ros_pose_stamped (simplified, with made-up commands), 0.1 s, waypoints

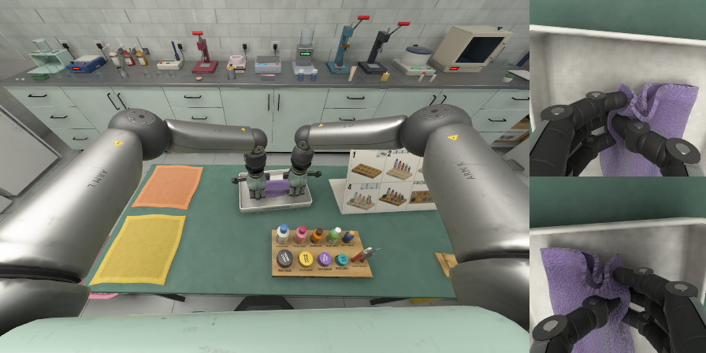R 592 -142 34, 6 1 -100, -99 -9 -6, 4, tips 0 -7 141, 23 4 143, 0 15 146, -23 7 144. L 580 21 36, 6 1 -100, 99 9 6, 1, tips 0 3 140, 23 -1 142, 0 -15 147, -23 -7 145. Base. Camera 134 -3 684, 64 -1 -77, -2 -100 0
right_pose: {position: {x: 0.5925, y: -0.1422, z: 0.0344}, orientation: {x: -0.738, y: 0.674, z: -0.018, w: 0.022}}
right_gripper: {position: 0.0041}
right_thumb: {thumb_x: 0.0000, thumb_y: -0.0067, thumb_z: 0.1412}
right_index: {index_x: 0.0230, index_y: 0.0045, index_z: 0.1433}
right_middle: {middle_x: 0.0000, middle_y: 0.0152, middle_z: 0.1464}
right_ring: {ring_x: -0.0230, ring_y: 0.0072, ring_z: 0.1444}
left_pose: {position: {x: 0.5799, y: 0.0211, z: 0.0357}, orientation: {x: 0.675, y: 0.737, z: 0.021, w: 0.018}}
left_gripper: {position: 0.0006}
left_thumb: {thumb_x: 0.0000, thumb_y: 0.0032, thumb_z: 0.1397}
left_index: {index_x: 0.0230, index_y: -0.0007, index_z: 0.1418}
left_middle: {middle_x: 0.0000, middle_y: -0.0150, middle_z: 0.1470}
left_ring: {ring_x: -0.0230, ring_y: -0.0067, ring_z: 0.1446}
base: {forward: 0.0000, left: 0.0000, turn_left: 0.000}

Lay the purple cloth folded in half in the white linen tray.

right_pose: {position: {x: 0.5938, y: -0.1426, z: 0.0402}, orientation: {x: -0.738, y: 0.675, z: -0.016, w: 0.019}}
right_gripper: {position: 0.0000}
right_thumb: {thumb_x: 0.0000, thumb_y: 0.0138, thumb_z: 0.1285}
right_index: {index_x: 0.0230, index_y: -0.0022, index_z: 0.1403}
right_middle: {middle_x: 0.0000, middle_y: -0.0028, middle_z: 0.1398}
right_ring: {ring_x: -0.0230, ring_y: -0.0030, ring_z: 0.1399}
left_pose: {position: {x: 0.5819, y: 0.0226, z: 0.0406}, orientation: {x: 0.675, y: 0.738, z: 0.017, w: 0.011}}
left_gripper: {position: 0.0000}
left_thumb: {thumb_x: 0.0000, thumb_y: -0.0144, thumb_z: 0.1286}
left_index: {index_x: 0.0230, index_y: 0.0032, index_z: 0.1397}
left_middle: {middle_x: 0.0000, middle_y: 0.0051, middle_z: 0.1389}
left_ring: {ring_x: -0.0230, ring_y: 0.0037, ring_z: 0.1398}
base: {forward: 0.0005, left: 0.0006, turn_left: 0.000}
